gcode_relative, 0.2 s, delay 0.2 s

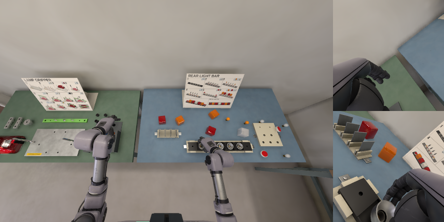R 319 -257 56, 0 0 -100, 94 34 0, 39, tips 15 19 124, 23 73 125, 5 73 125, -12 43 56, -28 39 51. L 400 310 232, 0 0 -100, -100 0 0, 96, tips 15 12 123, 26 -105 124, 5 -106 125, -16 -106 122, -40 -102 103. Base. Head 0 66. Camera 220 0 892, 41 0 -91, 0 -100 0

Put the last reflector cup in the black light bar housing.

T1 G91 G1 X0.1 Y-0.2 Z-8.6 A0.0 B0.0 C0.0 S23.9
